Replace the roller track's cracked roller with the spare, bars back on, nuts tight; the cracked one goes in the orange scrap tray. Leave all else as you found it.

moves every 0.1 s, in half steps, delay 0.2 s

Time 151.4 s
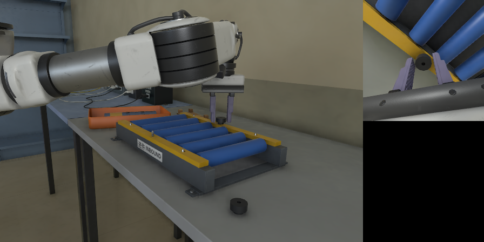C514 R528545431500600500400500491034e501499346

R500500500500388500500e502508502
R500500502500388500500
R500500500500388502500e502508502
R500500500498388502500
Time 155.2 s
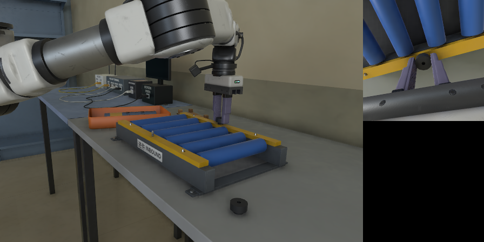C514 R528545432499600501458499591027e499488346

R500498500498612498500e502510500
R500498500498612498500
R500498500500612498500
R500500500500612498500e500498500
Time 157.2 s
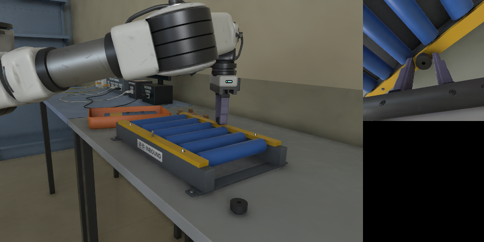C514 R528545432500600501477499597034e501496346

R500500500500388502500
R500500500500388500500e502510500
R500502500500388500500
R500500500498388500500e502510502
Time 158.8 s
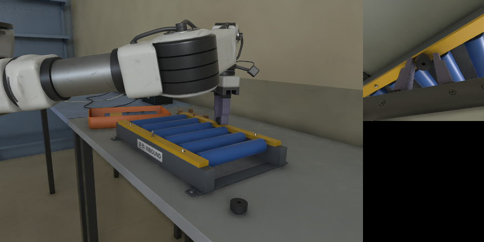C514 R528545432500600500536500407034e502502346

R500500500500432500500e500506498
R500500500500472500500
R500500500500494500500
hold
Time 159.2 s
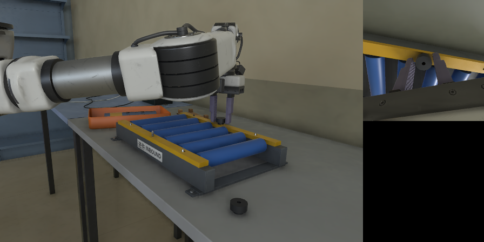C514 R528545432500600500588500452034e502504347

hold
hold
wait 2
R500500500500544500500e498496496
R500500500502588498500
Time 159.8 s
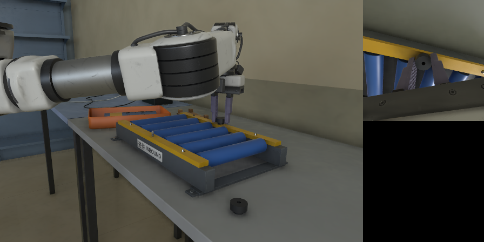C514 R528545432500600500589500454026e502504347

R500500500502608498500e498488498
R500500500502608498500
R500500500502608498500e498486498
R500500500500608498500
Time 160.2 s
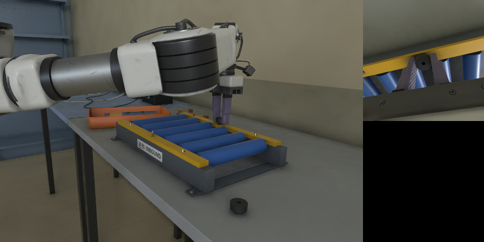C514 R528545432500600500547500412026e502502347

R500500500500610498500e496486496
R500500500500610498500
R500500500500608496500e496484496
R500500500500608496500
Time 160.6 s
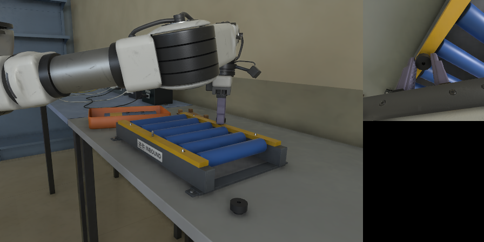C514 R528545432499600500470499405026e502500346

R500500500500608496500e496482498
R500500500500608496500
R500500498500608496500e494480495
R500498498500610496500
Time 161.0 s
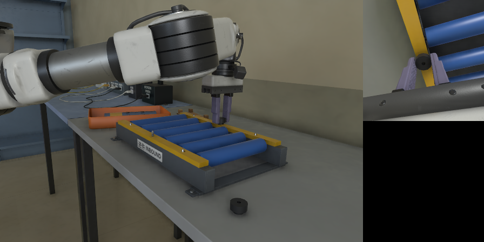C514 R528545432499600500411499454026e501497346

R500498498500610496500e494478497
R500498500500608496500
R500498498500608496500e494476499
R500498498498608496500
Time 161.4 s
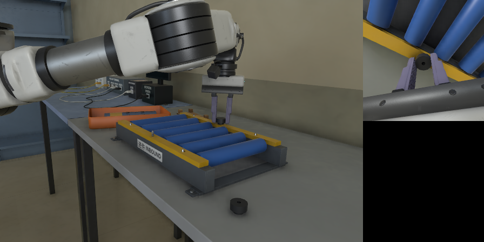C514 R528545432499600500405499532026e500494346

R500498498498608496500e492472501
R500498498498610496500
R500498498498610496500e492472503
R500498498498608498500e498488504
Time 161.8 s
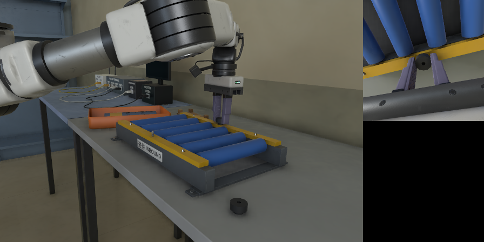C514 R528546432499600501456499590026e499490346

R500498500498608498500
R500498500498608498500
R500498500498610498500
R500498500500606498500e502506500
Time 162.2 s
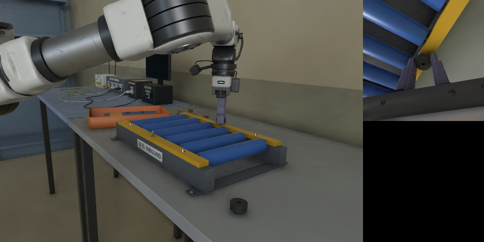C514 R528546432500600501533500594026e498487346

R500498500500586498500
R500498500500566498500
R500498500500556498500
R500498500500554498500
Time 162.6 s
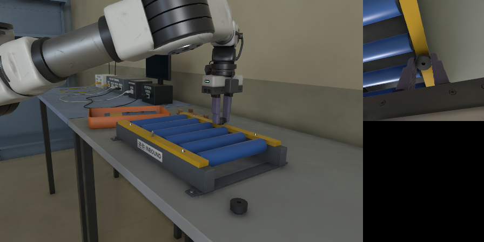C514 R528546432499600500585500552026e498487346

R500498500500552498500
R502498500500550498500e494484501
R502498500500532498500
hold
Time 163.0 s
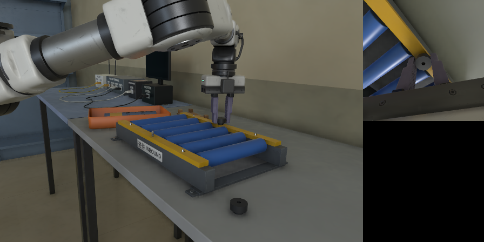C514 R528546432499600500599501516026e498486346

hold
R500498500500500498510
R500498500500500498507
hold
hold
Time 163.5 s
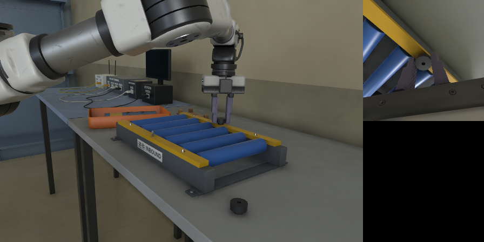C514 R528546432499600500600501506026e497484346

R500500500498492498500
R500500500498456500500
R500500500500416500500e506518497
R500502498500394502500
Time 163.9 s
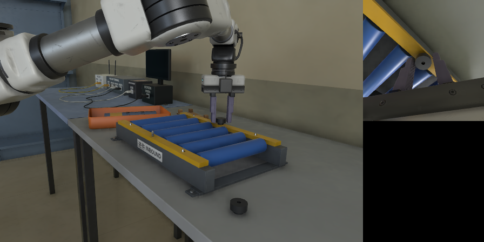C514 R528545432500600500599500511033e497484347

R500502498500388502500e506520497
R500502500500388502500
R500500500498388500500
R500500502498388500500e506522501
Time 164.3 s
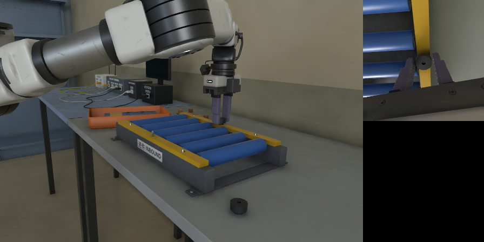C514 R528546431500600500564500577033e499489346

R500500500498388502500
R500500500500388502500e504516500
R500502500500388502500
R500500500500388500500e504516500
